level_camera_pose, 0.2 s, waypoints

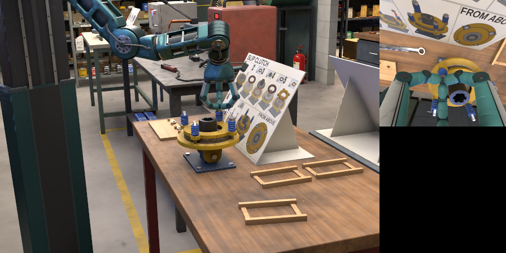R 78 384 1425, 0 100 0, -5 0 -100, 9, tips 0 -13 137, 11 6 135, -11 6 135. Base. Camera 529, -1 29 96, 100 4 0
R520596606500600500495500400009t500500500i500500500m500500500 B500500500

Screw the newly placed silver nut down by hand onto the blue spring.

R519598606500600499465499406010i501500502m499500502
